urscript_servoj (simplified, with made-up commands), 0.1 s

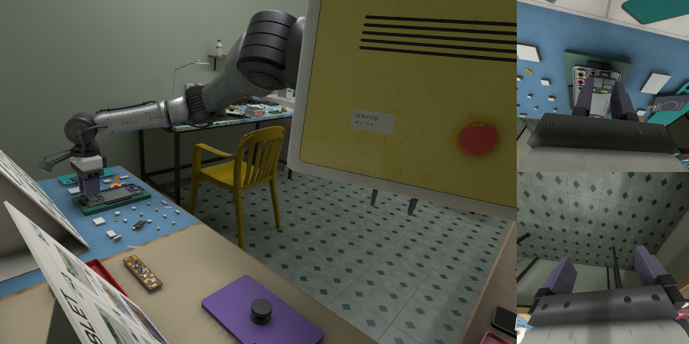R joints 81 18 -116 99 -104 64 -94, 448 -35 908, 0 0 -100, 0 -100 0, 94. L joints 58 41 121 82 -68 -78 28, 72 756 899, 0 0 -100, 36 93 0, 30. Torso joints 445. Base. Camera -499 28 1310, 87 34 -37, 40 -91 9
right: servoj([1.4117, 0.3072, -2.0184, 1.7205, -1.8189, 1.1123, -1.6348])
right: rq_move(0)
left: servoj([1.0201, 0.7109, 2.1133, 1.4269, -1.1794, -1.3657, 0.4838])
left: rq_move(174)
set_torso([0.445])
set_base([0.000, 0.000, 0.0000])

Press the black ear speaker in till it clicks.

right: servoj([1.4115, 0.3081, -2.0189, 1.7215, -1.8195, 1.1122, -1.6344])
left: servoj([0.9998, 0.7098, 2.1386, 1.4061, -1.1698, -1.3476, 0.4913])
left: rq_move(255)
set_base([0.000, 0.000, -0.0001])
